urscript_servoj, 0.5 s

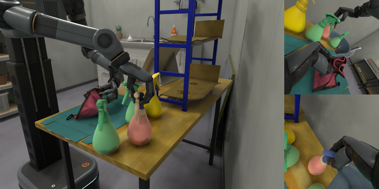R joints 71 23 -76 49 73 -39 14, 756 -35 168, -1 0 -100, 86 51 -1, 11, tips 16 30 123, 25 58 125, 6 56 124, -13 52 121. L joints -9 21 -19 100 91 -42 12, 453 35 95, -14 -98 -17, -98 11 19, 2, tips 14 -28 123, 23 -47 124, 6 -48 125, -12 -45 120. Torso joints 729. Base. Camera 1148 -534 413, -58 75 -34, 79 61 -1
servoj([1.2331, 0.4013, -1.3299, 0.8629, 1.2803, -0.6782, 0.2381]) # right
rq_move(225) # right
set_thumb([0.016, 0.030, 0.123]) # right
set_index([0.025, 0.058, 0.125]) # right
set_middle([0.006, 0.056, 0.124]) # right
set_ring([-0.013, 0.052, 0.121]) # right
servoj([-0.1487, 0.3725, -0.3305, 1.7502, 1.5871, -0.7377, 0.2108]) # left
rq_move(249) # left
set_thumb([0.014, -0.028, 0.123]) # left
set_index([0.023, -0.047, 0.124]) # left
set_middle([0.006, -0.048, 0.125]) # left
set_ring([-0.012, -0.045, 0.120]) # left
set_torso([0.729])
set_base([0.000, 0.000, 0.0000])

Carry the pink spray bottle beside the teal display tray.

servoj([1.3474, 0.5787, -1.2817, 1.1014, 1.3248, -0.8371, 0.3063]) # right
rq_move(255) # right
set_thumb([0.021, 0.065, 0.108]) # right
set_index([0.023, 0.038, 0.116]) # right
set_middle([0.006, 0.047, 0.119]) # right
set_ring([-0.013, 0.047, 0.118]) # right
servoj([-0.1494, 0.3742, -0.3319, 1.7554, 1.5830, -0.7363, 0.2177]) # left
rq_move(255) # left
set_thumb([0.019, -0.045, 0.118]) # left
set_index([0.022, -0.038, 0.119]) # left
set_middle([0.006, -0.043, 0.122]) # left
set_torso([0.728])
set_base([0.000, 0.000, 0.0002])
